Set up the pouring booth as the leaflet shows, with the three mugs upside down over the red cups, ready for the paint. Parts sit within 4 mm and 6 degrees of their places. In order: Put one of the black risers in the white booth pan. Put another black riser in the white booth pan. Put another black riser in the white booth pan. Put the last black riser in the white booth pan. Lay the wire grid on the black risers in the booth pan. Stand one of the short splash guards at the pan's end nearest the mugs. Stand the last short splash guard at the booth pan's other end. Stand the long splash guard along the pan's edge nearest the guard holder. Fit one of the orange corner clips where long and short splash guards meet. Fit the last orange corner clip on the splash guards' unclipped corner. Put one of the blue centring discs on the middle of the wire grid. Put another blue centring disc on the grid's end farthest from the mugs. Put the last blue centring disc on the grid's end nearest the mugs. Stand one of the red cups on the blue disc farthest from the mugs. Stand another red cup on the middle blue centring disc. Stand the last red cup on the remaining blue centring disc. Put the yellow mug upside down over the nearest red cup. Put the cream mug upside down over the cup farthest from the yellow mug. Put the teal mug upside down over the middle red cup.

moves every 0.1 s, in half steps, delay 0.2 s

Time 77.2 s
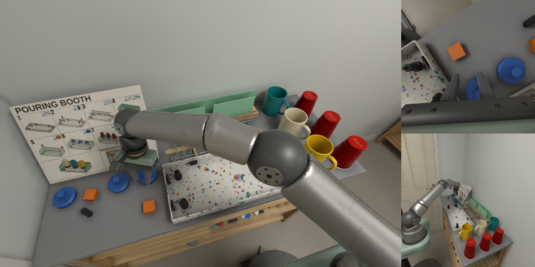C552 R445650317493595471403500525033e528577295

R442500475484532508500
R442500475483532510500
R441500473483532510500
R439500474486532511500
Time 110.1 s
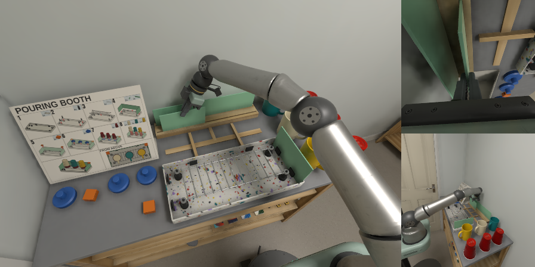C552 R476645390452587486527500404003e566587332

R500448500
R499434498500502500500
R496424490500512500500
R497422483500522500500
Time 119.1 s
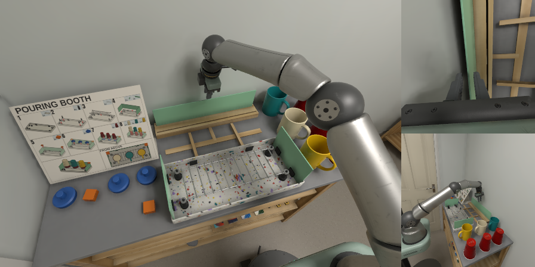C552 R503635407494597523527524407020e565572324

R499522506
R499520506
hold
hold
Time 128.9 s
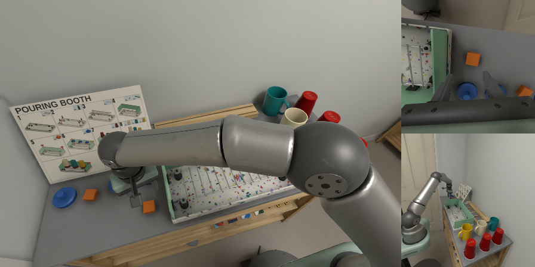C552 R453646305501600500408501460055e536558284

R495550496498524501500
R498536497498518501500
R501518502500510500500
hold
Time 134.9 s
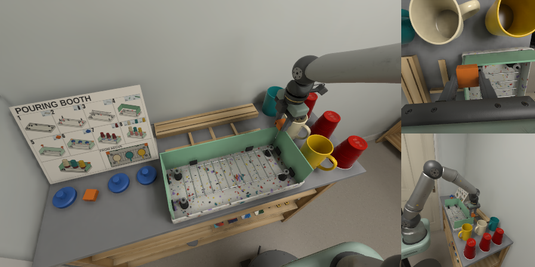C552 R571636367500600500527500404037e602534294

R500514500
R500516500
R502520499
R502520499
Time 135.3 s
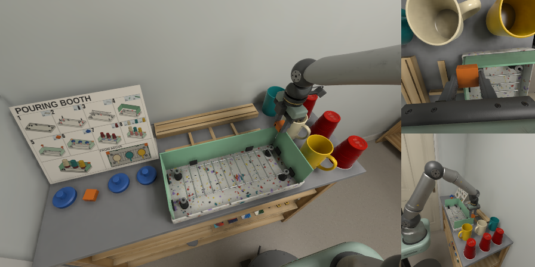C552 R571639368500600500527500404037e602535296

R500514500
hold
hold
R500502500500500500510
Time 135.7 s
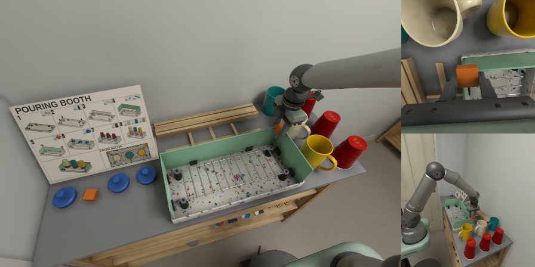C552 R571643367500600500527500404037e602536297

hold
hold
hold
hold
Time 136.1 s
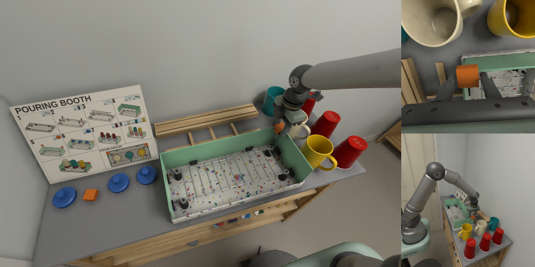C552 R571643367500600500527500404047e602536297

hold
R500474500
R500448500
R500440500
R500450500
R500472500
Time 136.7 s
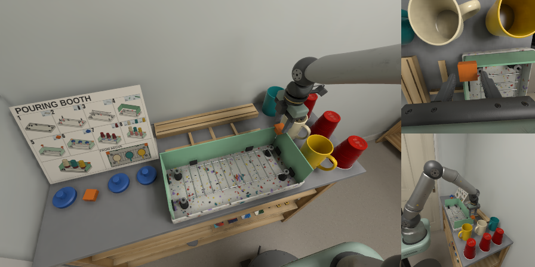C552 R571634367500600500527500404047e602534293

R499492498
hold
hold
hold
B499500505
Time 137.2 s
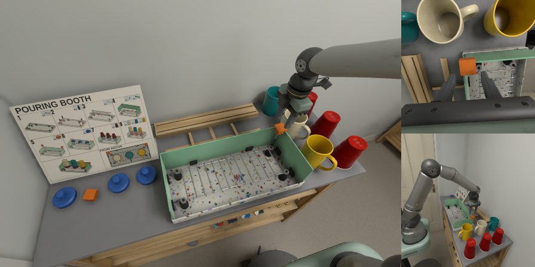C552 R571631367500600500527500404047e602533292

B499500514
B500500525
B500500534
B500500543
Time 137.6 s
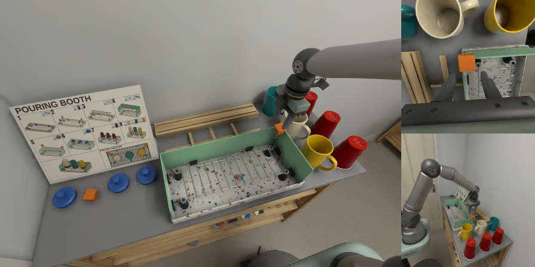C552 R566631366500600500531500405047e600533291

B500500551
B500500559
B500500565
B500500571
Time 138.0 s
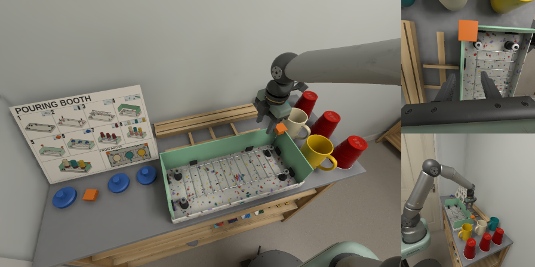C552 R547631359500600500545500411047e592533290

B500500575
B500500577
B500500578
B500500579
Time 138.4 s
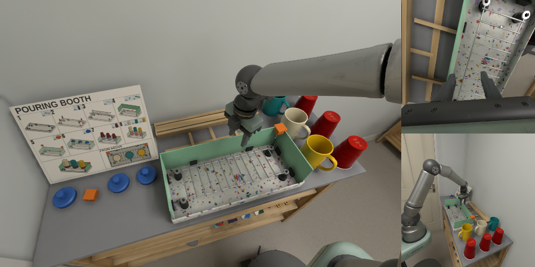C552 R521631343500600500564500423047e581533286

B500500578
B500500575
B500500571
B500500566
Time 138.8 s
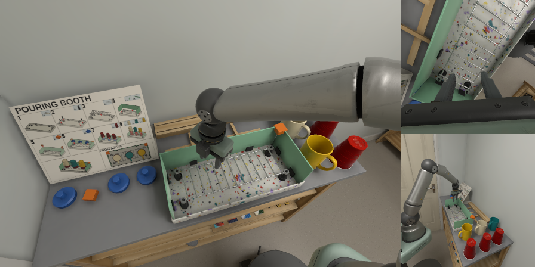C552 R499631320500600500580500441047e570533280

B500500561
B500500554
B500500545
B500500536
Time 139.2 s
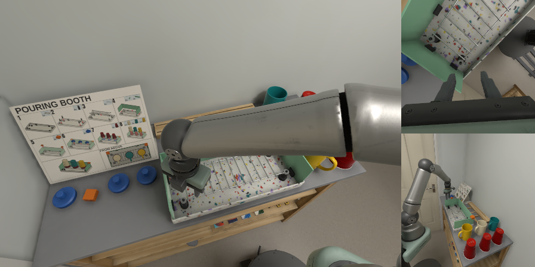C552 R486631299500600500590500457047e563533273

B500500527
B500500517
B500500507
hold
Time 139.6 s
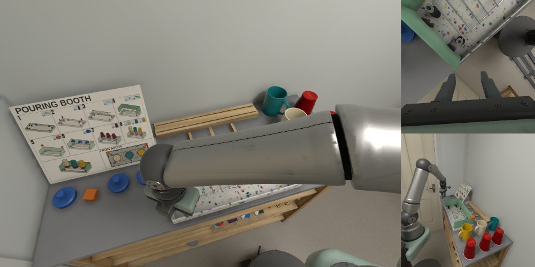C552 R481631289500600500594500465047e560533269

hold
R478500506
R455502514500502500500
R442512517494512501500
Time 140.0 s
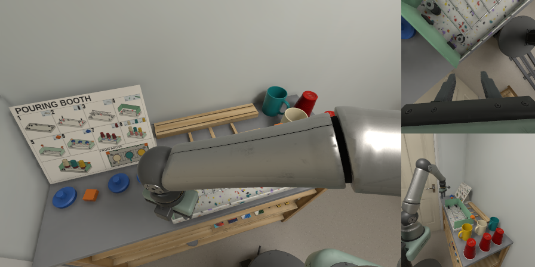C552 R479630289500600500594500465047e559534270

R439518519489524505500
R437522520488530507500
R435524516488532507500
R435524516487532510500
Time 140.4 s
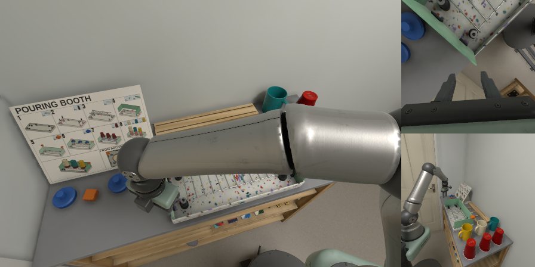C552 R466634293497600494587500451047e549541276

R433524518487532510500
R433522518488532512500
R432524519490530511500
R433524520490530511500
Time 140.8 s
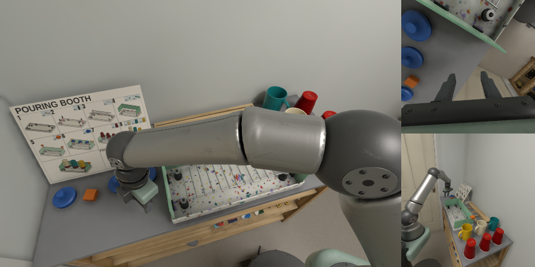C552 R451639297487598486573500431047e541550282

R433524520491532512500
R434522519492532514500
R433522520492532514500
R432524523492532514500
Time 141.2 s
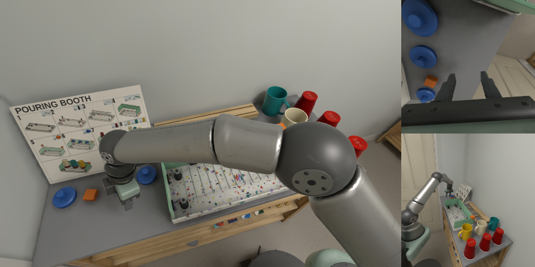C552 R434645301474595484552500414047e533559285

R434524522493532516500
R433522520496532517500
R432522523496532517500
R432522523496532517500
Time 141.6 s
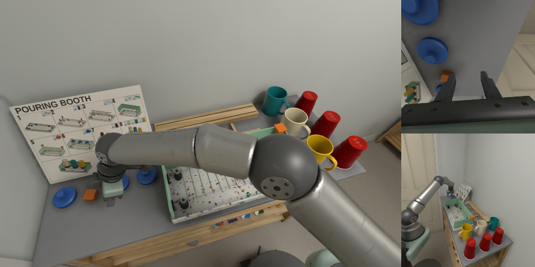C552 R421649306462591487532500405047e526568286

R434522522498532515500
R438520522499530514500
R443518521499528514500
R455514518500522512500
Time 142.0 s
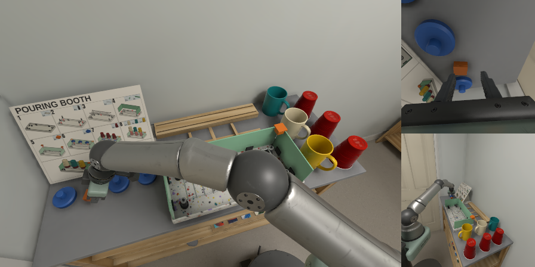C552 R407654311450586495509500400047e519578285

R468510513501516509500
R483504506
hold
hold
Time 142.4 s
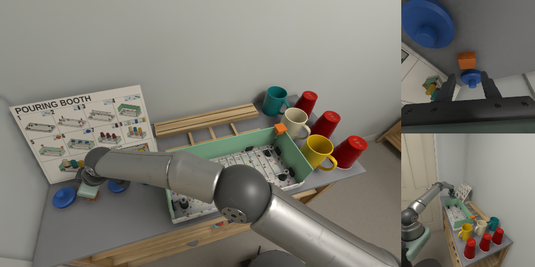C552 R399657313444583502497500400047e515584283

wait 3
R499500498
R497500499
hold
hold
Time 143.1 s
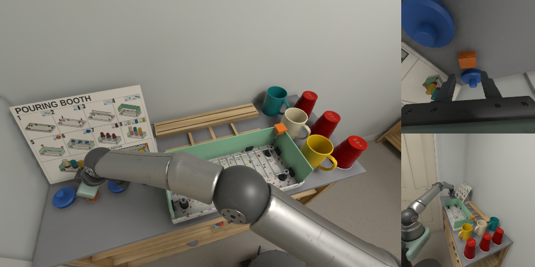C552 R399657313444583502497500400047e514585283

hold
R494522499
R492542498
R490548499
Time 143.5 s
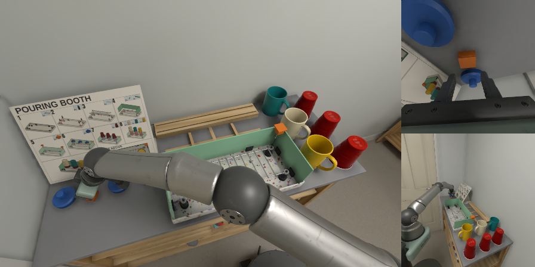C552 R399658313444583502497500400047e514586283

R488536500
R490528499
R493522500
R497510499
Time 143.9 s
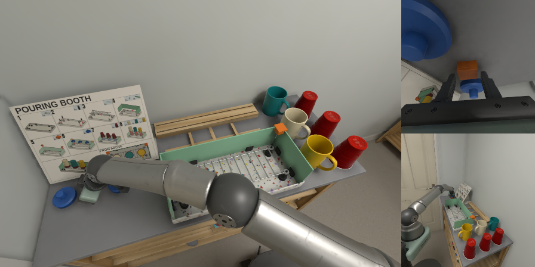C552 R397667313444583502497500400047e511593283

R500504500
hold
hold
R500500500500500500487
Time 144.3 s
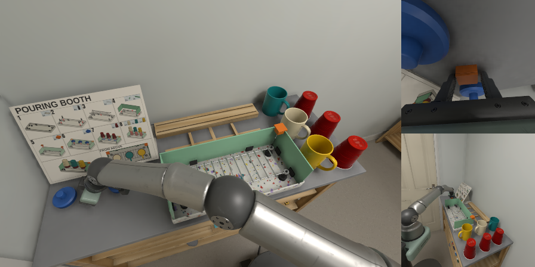C552 R396668313444583502497500400047e511594283

hold
hold
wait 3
R515490491500502500500
R533482482500504500500
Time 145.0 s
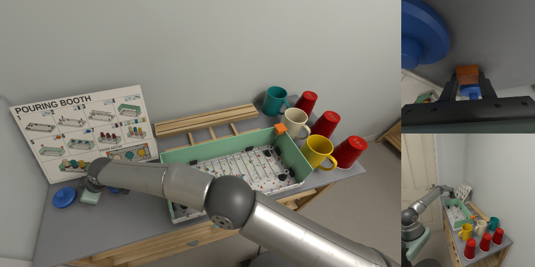C552 R396668313444583502497500400037e511594283

R546486479500506500500
R544500480
R527504486499502498500
hold
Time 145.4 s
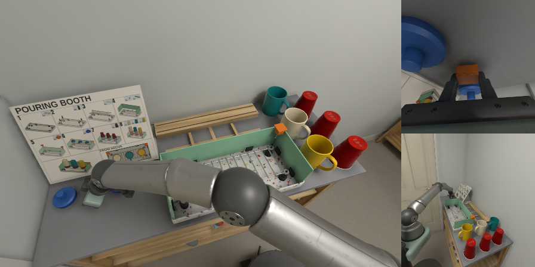C552 R404666310444583504494500400037e516580282

hold
hold
R500504500
R500508500
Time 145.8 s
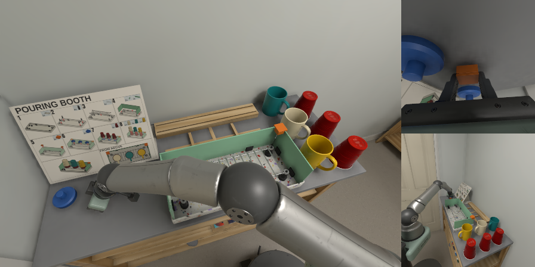C552 R406666308444583504493500400037e516579281

R501510502
R503508501501500502510
hold
R500500500
